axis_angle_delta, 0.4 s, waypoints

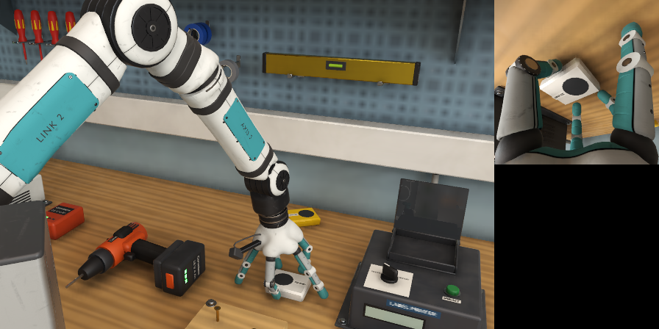R 294 -553 25, 3 -20 -98, 70 -70 16, 79, tips 0 -49 147, 96 -31 143, 28 38 147, -26 37 147, -96 -31 143. Camera -480 -163 629, 87 -34 -37, -36 -93 0

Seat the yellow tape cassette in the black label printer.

position: 0.0 0.0 1.1; gripper: 8.7; thumb: 0.0 -0.2 0.0; index: 1.4 -0.5 -1.0; middle: 0.2 0.3 0.0; ring: -0.4 0.5 0.0; little: -1.5 -0.5 -1.2
